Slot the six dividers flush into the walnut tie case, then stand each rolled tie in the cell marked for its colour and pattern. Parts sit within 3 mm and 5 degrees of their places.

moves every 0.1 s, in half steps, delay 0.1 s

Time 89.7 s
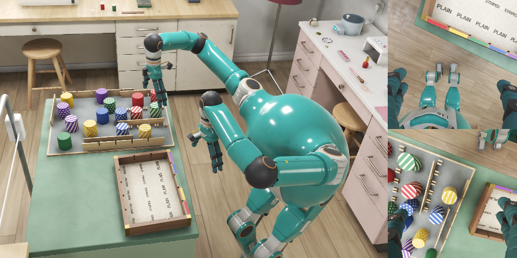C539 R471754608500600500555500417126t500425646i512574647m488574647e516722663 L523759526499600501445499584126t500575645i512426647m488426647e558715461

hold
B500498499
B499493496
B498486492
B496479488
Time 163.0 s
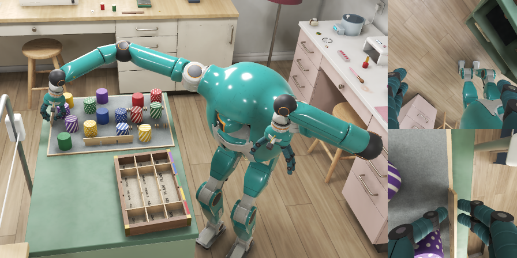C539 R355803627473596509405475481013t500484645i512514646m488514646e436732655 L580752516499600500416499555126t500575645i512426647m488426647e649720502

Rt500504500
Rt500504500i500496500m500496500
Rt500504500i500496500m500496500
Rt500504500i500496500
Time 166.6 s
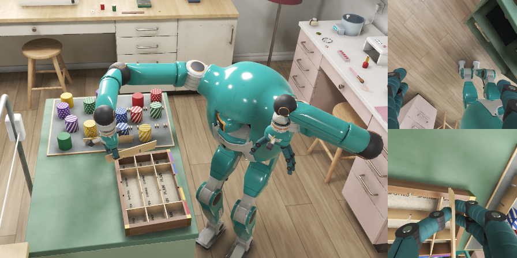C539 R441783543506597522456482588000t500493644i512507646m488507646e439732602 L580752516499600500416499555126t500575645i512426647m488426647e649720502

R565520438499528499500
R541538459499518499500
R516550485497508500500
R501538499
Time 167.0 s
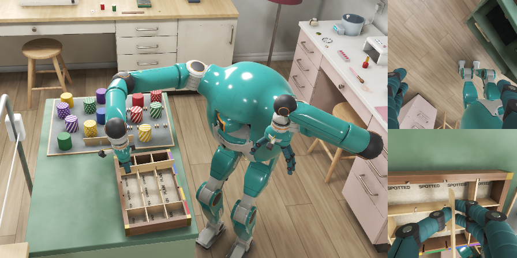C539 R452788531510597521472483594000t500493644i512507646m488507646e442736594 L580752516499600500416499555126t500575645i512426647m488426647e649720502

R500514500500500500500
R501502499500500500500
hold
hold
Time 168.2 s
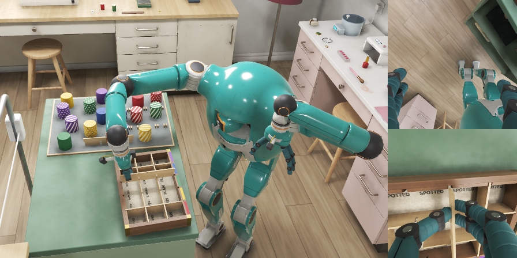C539 R452795531510598517474486595000t500493644i512507646m488507646e441738595 L580752516499600500416499555126t500575645i512426647m488426647e650720502

R500510500
R500510500
R500508500499500501500
R503508500498500504500
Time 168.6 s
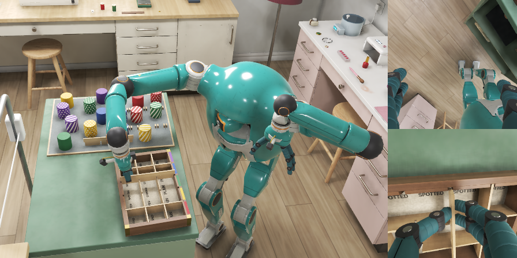C539 R452797531510598517474486595000t500493644i512507646m488507646e441739595 L580752516499600500416499555126t500575645i512426647m488426647e650720502

R503506500500500506500
R503506500498500504500
R504504502
R506504503
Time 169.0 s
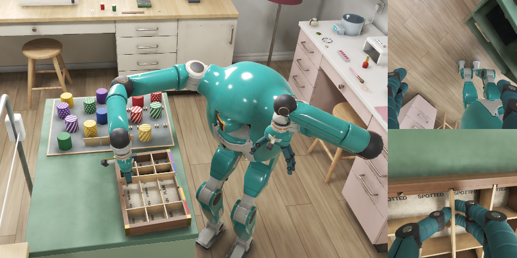C539 R452798531507598516474486596000t500493644i512507646m488507646e441739596 L580752516499600500416499555126t500575645i512426647m488426647e650720502

R503504500
R501506499502500496500
R500508500
R500510500502500496500
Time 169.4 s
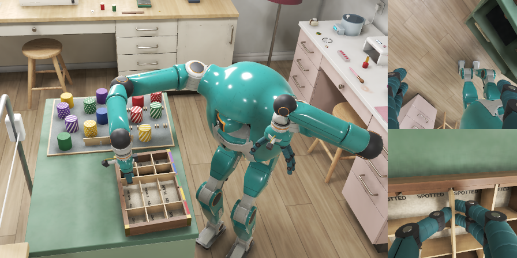C539 R453799531508598517474486596000t500493644i512507646m488507646e441740596 L580752516499600500416499555126t500575645i512426647m488426647e650720502

R497508500
R496506498
R496506498
R497508500
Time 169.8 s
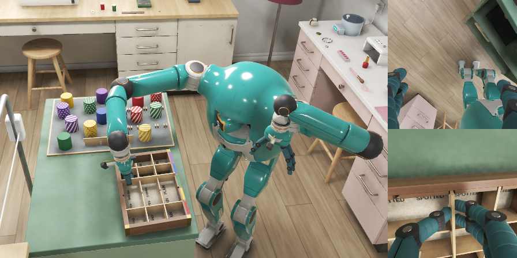C539 R452801531510598517474486595000t500493644i512507646m488507646e441741595 L580752516499600500416499555126t500575645i512426647m488426647e650720502

R499512499
R499512499
R499512499
R500512500500500497500
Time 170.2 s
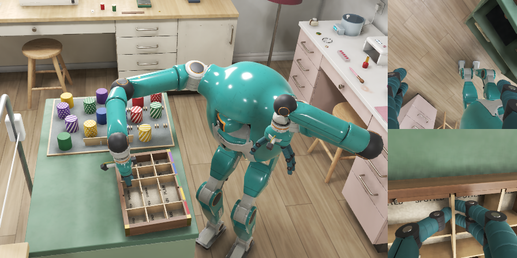C539 R452803531510598517474486595000t500493644i512507646m488507646e441742595 L580752516499600500416499555126t500575645i512426647m488426647e650720502

hold
hold
R500500500
hold
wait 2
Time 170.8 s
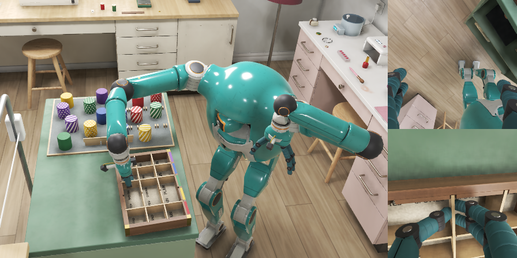C539 R452804531511598517474486595000t500492645i512508646m488508646e441743595 L580752516499600500416499555126t500575645i512426647m488426647e650720502

Rt500519490i500483492m500484492
Rt500506498i500495498m500495498
Rt500499500i500501500m500501500
Rt500498500i500502500m500502500
Rt500497500i500503500m500503500
R500502500t500496500i500504500m500504500
Rt500495500i500505500m500504500
hold
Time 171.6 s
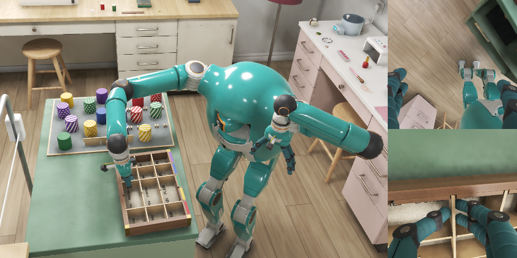C539 R452804531511598517474486595007t500488645i512512646m488512646e441743595 L580752516499600500416499555126t500575645i512426647m488426647e650720502

Rt500497500m500502500
hold
R500494500
R500468500
